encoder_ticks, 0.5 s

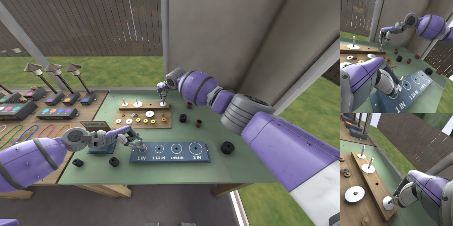R joints 90 6 -73 51 54 -47 16, 672 42 83, 5 3 -100, 86 50 6, 0, tips 15 39 124, 16 56 125, 7 45 65, -10 43 57. L joints 36 65 -44 109 121 -32 -7, 380 129 76, -31 -77 -56, -93 36 2, 0, tips 16 -36 125, 17 -54 126, 7 -45 65, -10 -43 57. Torso joints 463. Base. Head 0 48. Camera 150 0 529, 67 0 -74, 0 -100 0
3076,2121,1215,2624,2667,1508,2229,0,15,39,124,16,56,125,7,45,65,-10,43,57,2463,2787,1547,3287,3422,1681,1965,0,16,-36,125,17,-54,126,7,-45,65,-10,-43,57,463,0,0,2048,2047,2594

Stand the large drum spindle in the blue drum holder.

3076,2121,1215,2622,2667,1508,2228,0,16,46,122,17,50,123,7,45,64,-10,42,57,2461,2783,1548,3282,3422,1679,1962,0,18,-44,122,18,-45,123,7,-45,65,-11,-43,56,463,0,0,2048,2048,2594
